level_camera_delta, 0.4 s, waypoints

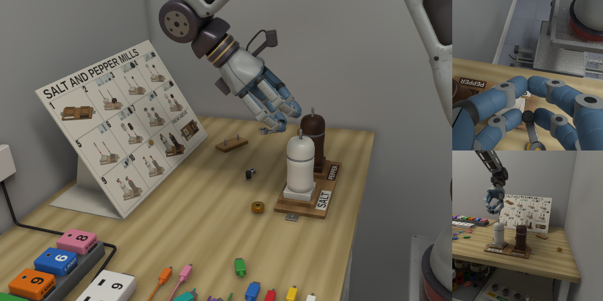R 93 320 787, 67 74 -11, -16 -1 -99, 0, tips 19 -6 146, 18 7 146, -18 13 147, -18 -12 147. Base. Camera 1376, -2 44 90, 100 6 0

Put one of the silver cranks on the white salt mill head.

R568500520500546499500t500502499i500497498m500494498r500506498 B500500500
